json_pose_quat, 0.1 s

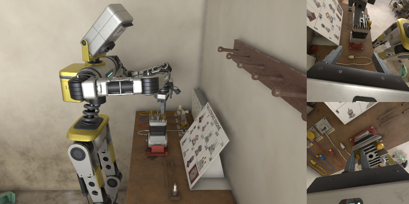R 376 112 222, 0 0 -100, -10 -100 0, 16. L 353 281 250, -1 -77 -64, -100 1 0, 90. Base. Camera 522 -1214 830, -14 91 -38, 99 15 1
{"right": {"position": [0.376, 0.112, 0.222], "rotation": [0.001, 0.999, -0.049, 0.000], "gripper": 0.016}, "left": {"position": [0.353, 0.281, 0.250], "rotation": [0.302, 0.639, -0.641, 0.298], "gripper": 0.090}, "base": [0.000, 0.000, 0.000]}

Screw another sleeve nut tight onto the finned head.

{"right": {"position": [0.376, 0.111, 0.222], "rotation": [0.001, 0.958, -0.285, -0.001], "gripper": 0.000}}
